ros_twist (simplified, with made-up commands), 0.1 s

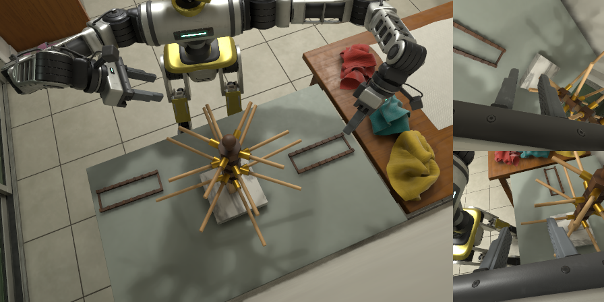R 357 -103 432, -17 75 -64, 97 25 3, 52. L 463 387 295, 33 -39 -86, 52 -68 51, 30. Base. Camera 810 37 1005, -42 2 -91, 12 99 -4

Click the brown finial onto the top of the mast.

right_twist: {linear: {x: -0.186, y: -0.121, z: -0.037}, angular: {x: 0.00, y: 0.00, z: 0.00}}
right_gripper: {position: 0.052}
left_twist: {linear: {x: 0.000, y: 0.000, z: 0.000}, angular: {x: 0.00, y: 0.00, z: 0.00}}
left_gripper: {position: 0.030}
cmd_vel: {linear: {x: 0.000, y: 0.000}, angular: {z: 0.00}}
